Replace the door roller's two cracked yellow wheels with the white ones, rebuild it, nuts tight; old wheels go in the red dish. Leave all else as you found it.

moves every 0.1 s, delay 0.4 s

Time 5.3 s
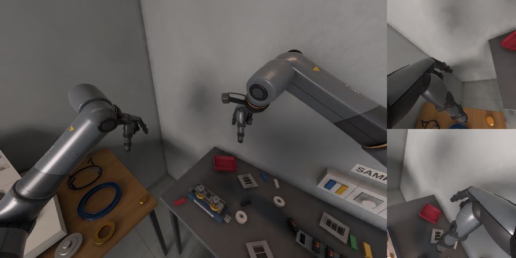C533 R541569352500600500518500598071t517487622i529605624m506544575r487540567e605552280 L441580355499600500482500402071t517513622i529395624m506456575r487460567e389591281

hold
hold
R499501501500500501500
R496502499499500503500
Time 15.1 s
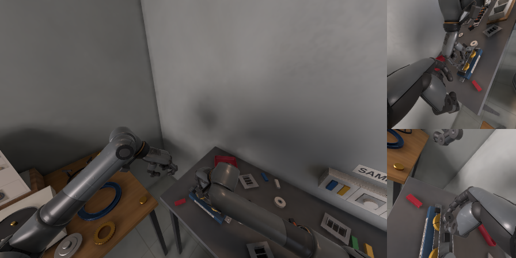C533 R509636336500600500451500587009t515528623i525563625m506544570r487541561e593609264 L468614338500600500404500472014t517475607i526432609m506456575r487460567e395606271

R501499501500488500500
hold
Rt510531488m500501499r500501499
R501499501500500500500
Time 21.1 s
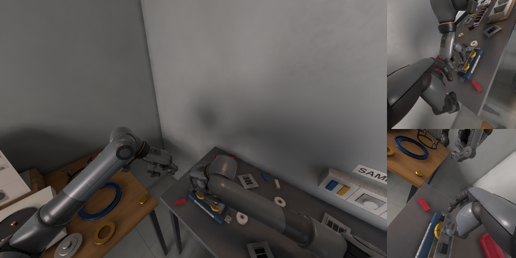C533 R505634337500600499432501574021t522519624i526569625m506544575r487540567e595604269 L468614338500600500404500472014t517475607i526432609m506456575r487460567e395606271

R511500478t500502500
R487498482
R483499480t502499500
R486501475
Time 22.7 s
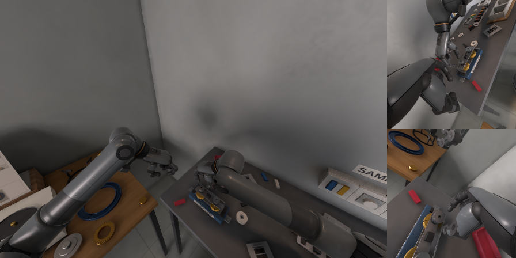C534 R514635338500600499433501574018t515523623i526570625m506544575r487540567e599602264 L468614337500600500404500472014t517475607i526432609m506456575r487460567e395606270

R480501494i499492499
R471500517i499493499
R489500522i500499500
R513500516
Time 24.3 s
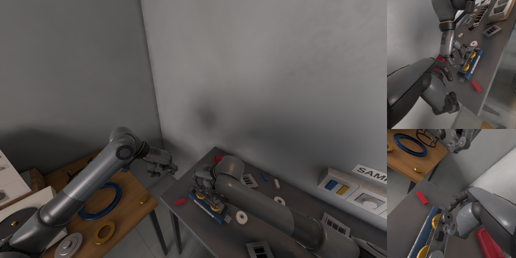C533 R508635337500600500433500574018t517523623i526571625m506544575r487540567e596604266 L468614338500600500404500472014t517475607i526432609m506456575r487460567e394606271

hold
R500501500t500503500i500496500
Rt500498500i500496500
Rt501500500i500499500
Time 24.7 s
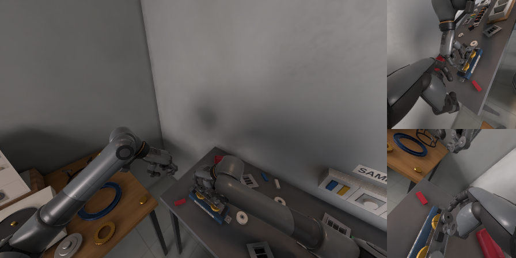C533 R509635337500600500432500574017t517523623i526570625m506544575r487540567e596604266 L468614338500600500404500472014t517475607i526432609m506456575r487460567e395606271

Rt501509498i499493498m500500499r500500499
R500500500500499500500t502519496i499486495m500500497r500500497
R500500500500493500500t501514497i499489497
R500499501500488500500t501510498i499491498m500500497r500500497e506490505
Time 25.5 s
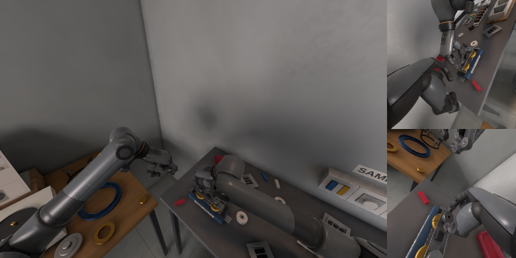C533 R508635337500600500426500567011t516527623i525565625m506544571r487540564e597602267 L468614338500600500404500472014t517475607i526432609m506456575r487460567e395606271

Rm500500497
Rm500500497r500501498
hold
Rm500501498r500501499
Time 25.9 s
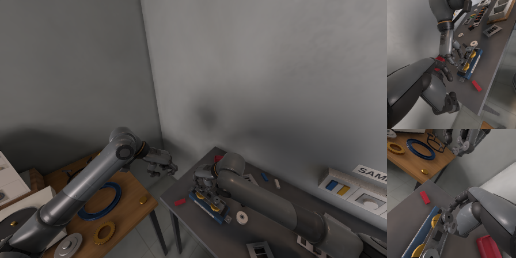C533 R509634337500600500424500565011t516527623i525565625m506544567r487540560e598601268 L468614338500600500404500472014t517475607i526432609m506456575r487460567e395606271

R500499500
R500496500r500501499
R502492500 L502501500
R514489504500501500500 L511504500
R528489509 L522508499
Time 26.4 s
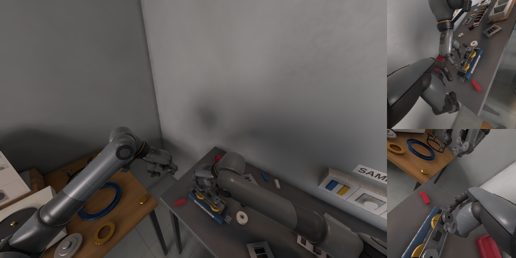C533 R509634337500600500424500565011t516527623i525565625m506545564r487541558e598601268 L468614338500600500404500472014t517475607i526432609m506456575r487460567e395606271

R540493513500501500500 L535513498500501500500
R547497516500502500500 L546517498e521510516
R550501517500502500500 L551519498500501500500e526512518
R549505516500502500500 L551521498e527511517
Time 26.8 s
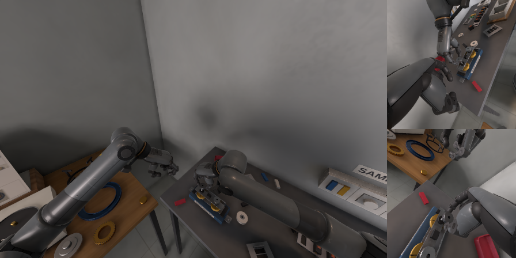C533 R513631338500600500425500566011t516527623i525565625m506545564r487542557e601598267 L471615338500600500404500472014t517475607i526432609m506456575r487460567e397606273

R545515515500502500500t503514497i499486496r500501500 L547524498e527511513
R538525513500502500500t504515496i499485495 L542526498
R527536509500502500500t504516496i499484495 L530526498501501499500
R517542506500502499500t503519495i498482494 L516522499
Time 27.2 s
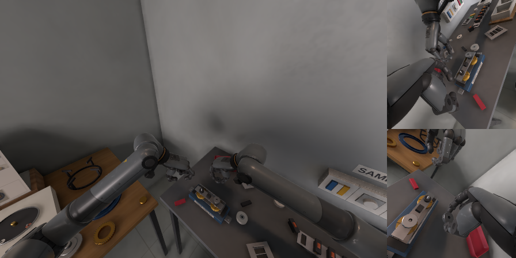C533 R530630344500600500426500567011t516527623i525565625m506545564r487542557e607595262 L487622337500600500404500473014t517475607i526432609m506456575r487460567e403610279

R507538502t503521494i498480492 L505514500
R501527500t503523493i498477491
R499516500 L499500499500500500500
R500508500t505522493i498478491
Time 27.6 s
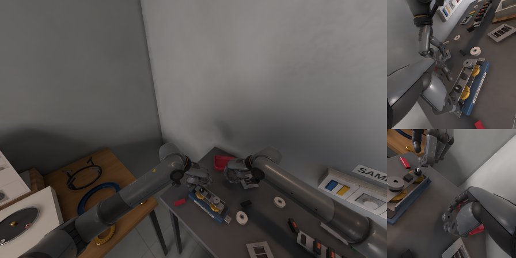C533 R547643350500600500428500570011t517527623i525565625m506545564r486543557e609596257 L506634337500600500403500474014t517475607i526432609m506456575r487460567e414615283

hold
R500501500
hold
hold
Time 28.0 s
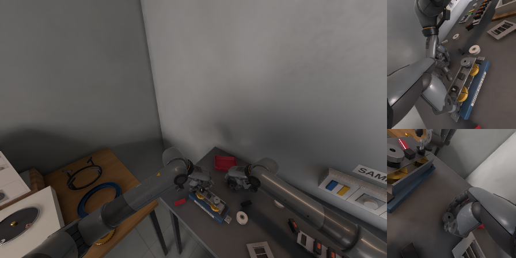C533 R549653350501600500429501570010t515528623i525564625m506545564r486543557e608599256 L507637337500600500403500474014t517475607i526432609m506456575r487460567e415615282

hold
L500502501
L500504503
L500505503
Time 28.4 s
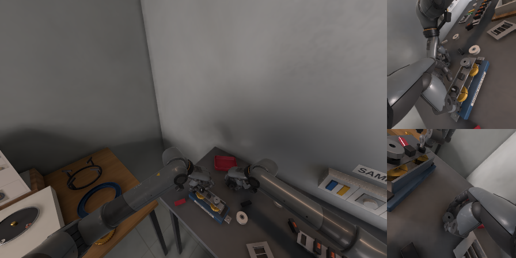C533 R549654350501600500429501570010t515528623i525564625m506545564r486543557e608599256 L506637337500600500403500474014t517475607i526432609m506456575r487460567e415615282

L500505502
L500506500
L500506500
L500505500
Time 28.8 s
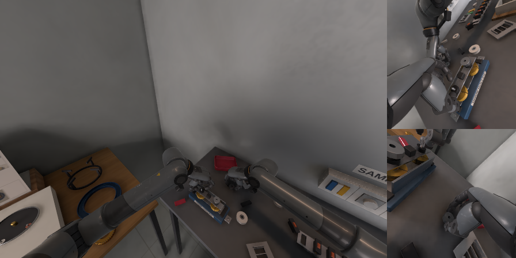C533 R549654350501600500429501570010t515528623i525564625m506545564r486543557e608599256 L506638337500600500403500474014t517475607i526432609m506456575r487460567e415615282

L500505500
L500506500
L500504500
Rt506523492
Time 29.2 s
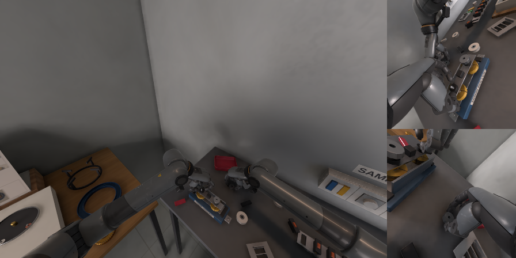C533 R549654350501600500429501570010t515528623i525564625m506545564r486543557e608599256 L506640338500600500403500474014t517475607i526432609m506456575r487460567e415616282

hold
hold
Lt500495500i500505500
hold
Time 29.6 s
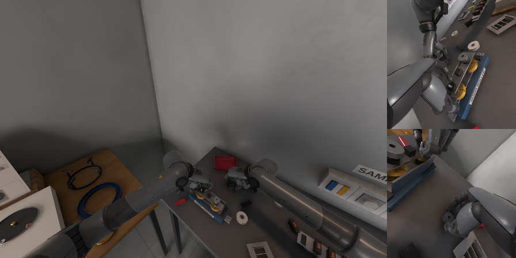C533 R549654350501600500429501570010t515528623i525564625m506545564r486543557e608599256 L506642338500600500403500474014t517475607i526432609m506456575r487460567e415616281

Li500505500
Li500505500
Lt500499500i500499500
L499501500t500503500i500501500
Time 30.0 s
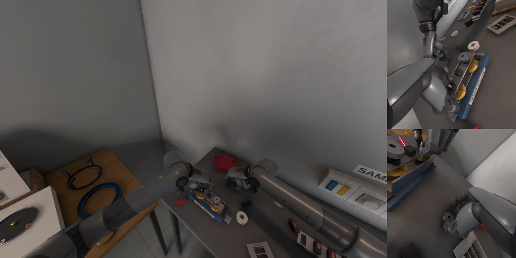C533 R549654350501600500429501570010t517528623i525564625m506545564r486543557e608599256 L506642338500600500403500474013t517474607i526433609m506456575r487460567e415616281

L499501500t500500499i500503498m500500498r500500498
Lt500499499m500500497r500500497
Lt500497499i499505498m500500497r500500497
Lm500500497r500500497
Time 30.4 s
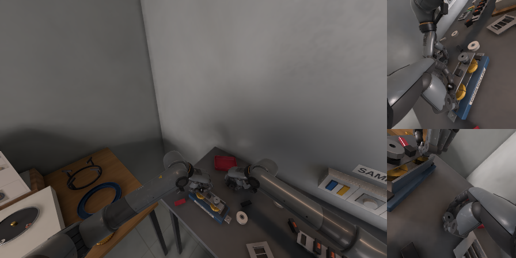C533 R549654350501600500429501570010t517528623i525564625m506545564r486543557e608599256 L506642338500600500403500474007t517470608i525438609m506456575r487460567e415616281

Lm500500497r500500497
Lm500500497r500500497
Lm500500497r500500497
Rt502512497i499488496 L499497500m500500497r500499498
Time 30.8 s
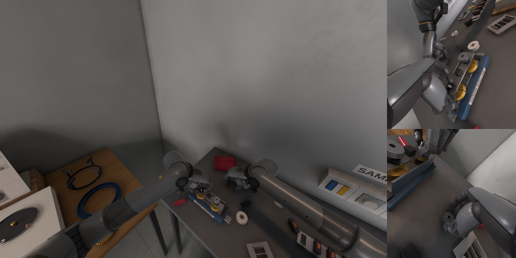C533 R548654350501600500429501570010t517528623i525564625m506545564r486543557e608599256 L506642338500600500403500474007t517470607i525438609m506456572r487460564e415616281

R500499499t500501500i500499500 L499492500m500500497r500499498
Rt500499500i500501500 L499487500r500499499
R499498500t500499500i500501500 L499484500t500498500i499505499r500499499
R499496500t500498500i500501500 L496481505i500503500
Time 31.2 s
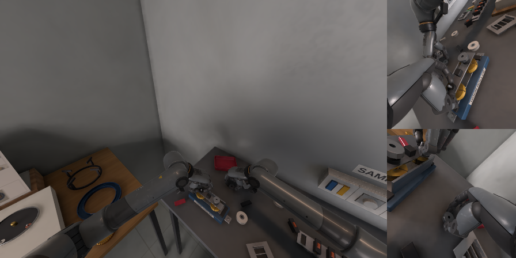C533 R549654350501600500429501570010t517528623i525564625m506545564r486543557e608599256 L506642338500600500403500474007t517470607i525438609m506456569r487460560e415616281

R500492500t500498500i500502500 L491479513t500501501i500499501m500500502r500500502
R500493500t500495500i500505500m500499504r500499504 L493485511t500497501i500503501m500500509r500502509
R500497500m500500506r500499505 Lt500496501
Rm500500506r500499505 Lt500495500i500504500
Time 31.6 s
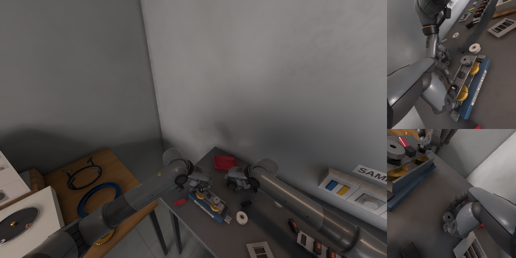C533 R549653350501600500429501570014t516526623i525567625m506545564r486543557e608599256 L506637338500600500403500474003t517469606i525442607m506456566r487458558e415615282

Rt501499500m500500506r500499505 Lt500495500i500505500
Rt501500500m500499505r500499504 Lt500501500i500499500
R500494500500503500500m500499504r500499503 L500499500t500507500i501490500
R499485500500506500500r500499502 Lt500512500i502485500
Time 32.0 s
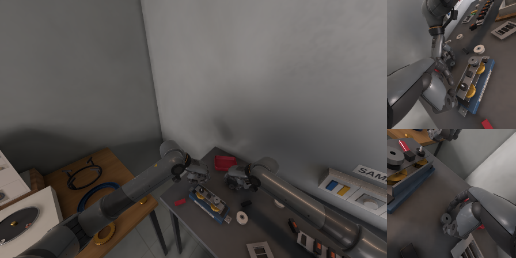C533 R549651350501600500429501570020t516522623i526571625m506544567r487542560e609598256 L504631341500600500403500474000t517466608i525445609m506456573r487460566e414612285

R499478499500510500500
R498473498500514500500 L500498499
R496471497500515500500 L502497497
R494471497501516500500 L506495494
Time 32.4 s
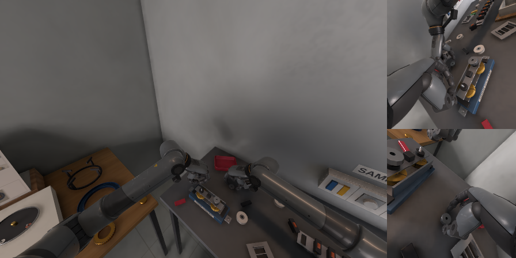C533 R549649350501600500431501572020t517521623i526572625m506544574r487541566e609598255 L504631341500600500403500474002t517467608i525441609m506456575r487460567e414612285

R491472495501516501500 L508504493
R488475492500515501500 L507517493
R486480491500513500500 L504523495
R485486491500510500500 L501519498
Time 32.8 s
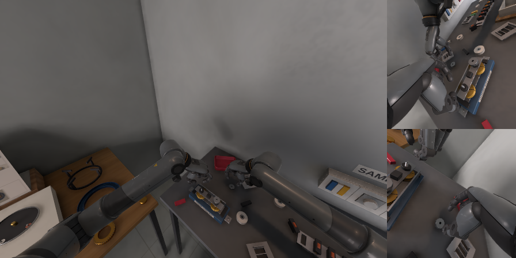C533 R548639350501600500444501583020t517521623i526572625m506544575r487540566e610597255 L504631341500600500403500474014t517474608i526433609m506456575r487460567e414612286

R489493493 L500512500
R495498497
R499500500500500500500
hold
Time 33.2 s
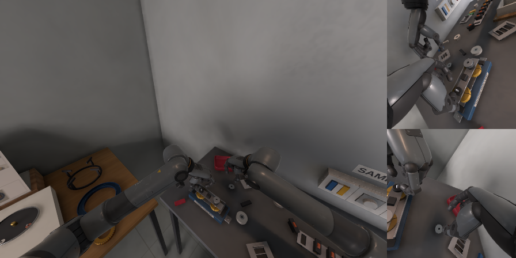C533 R543628347500600501464499593020t517521623i526572625m506544575r487540566e608599256 L507636338500600500403500474014t517475608i526433609m506456575r487460567e415614284

hold
L500501500
L500502500
L500504500
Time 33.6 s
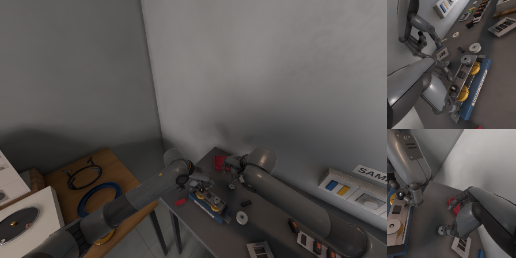C533 R540627345500600501469499595020t517521623i526572625m506544575r487540566e607599256 L507639338500600500403500474014t517475608i526433609m506456575r487460567e415615283

L500505500
L500505500
L500506499
L500506499
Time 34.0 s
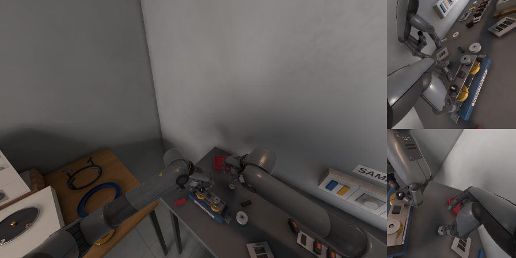C533 R540627345500600501469499595020t517521623i526572625m506544575r487540566e607599257 L507640338500600500403500474014t517475608i526433609m506456575r487460567e415615282

L500505500
L500503500
L500500500
hold
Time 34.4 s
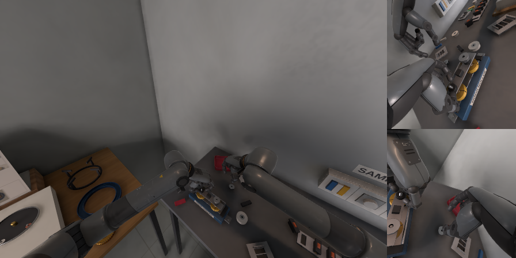C533 R540627345500600501469499595020t517521623i526572625m506544575r487540566e607599256 L507642338500600500403500474014t517475608i526433609m506456575r487460567e415616282

hold
hold
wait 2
Lt500498500i500502500
Lt500495500i500505500
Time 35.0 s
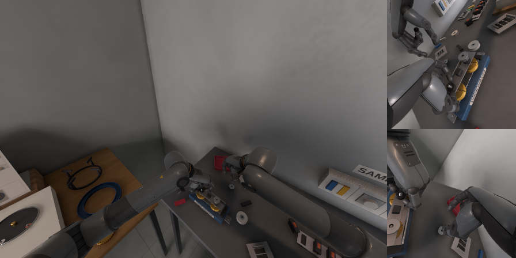C533 R540627345500600501469499595020t517521623i526572625m506544575r487540566e607599257 L507643338500600500403500474014t517475607i526433609m506456575r487460567e415616282

hold
Li500505500
Lt500503500i500505500
Lt500502500i500501500r500500499
Lt501498499i500502499m500500498r500500497
Li500501499m500500497
Lt501495499i500503499m500500497r500500497
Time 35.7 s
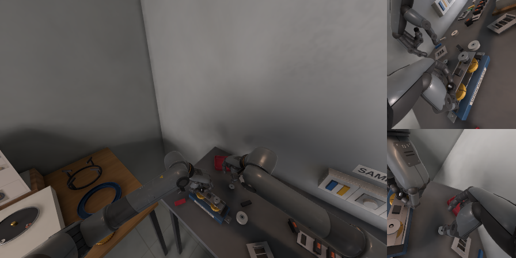C533 R540627345500600501469499595020t517521623i526572625m506544575r487540566e608599257 L507643338500600500403500474008t517471607i525438609m506456575r487460567e415616282

Lt500496499m500500497r500500497
Lm500500497r500500497
Lm500500497r500500497
Li500504498m500500497r500500497
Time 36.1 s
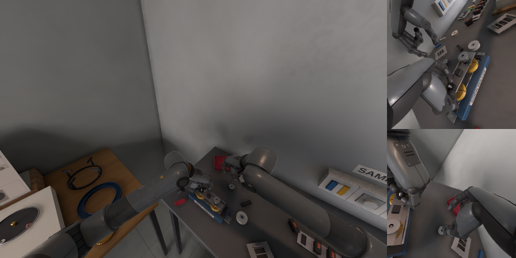C533 R540627345500600501469499595020t517521623i526572625m506544575r487540566e607599257 L507643338500600500403500474008t518471607i525439609m506456572r487460564e415616282

L500499500
L500495500m500500497r500499499
L500490500
L500486500
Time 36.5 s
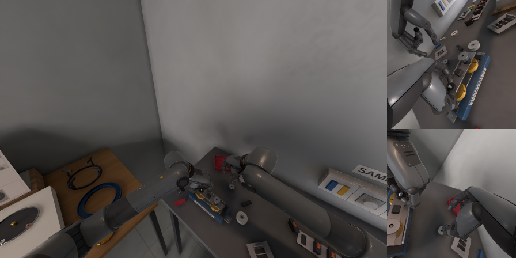C533 R540627345500600501469499595020t517521623i526572625m506544575r487540566e607599257 L507643338500600500403500474007t517470607i525439609m506456569r487460561e415616282

L499484501r500499499
L494479508
R499500499 L488476517
R495501494 L480484529
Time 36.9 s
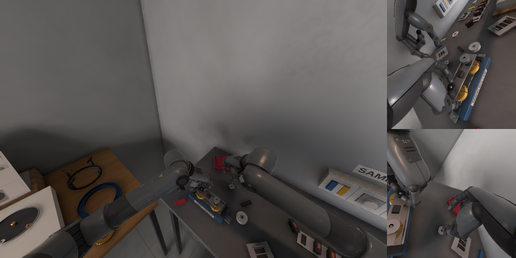C533 R540627345500600501469499595020t517521623i526572625m506544575r487540566e607599256 L507640338500600500403500474007t517471607i525439608m506456565r487459559e415615282

R490502487 L473497538
R483503477 L474516536
R477505469 L480534528
R475506466 L487546517
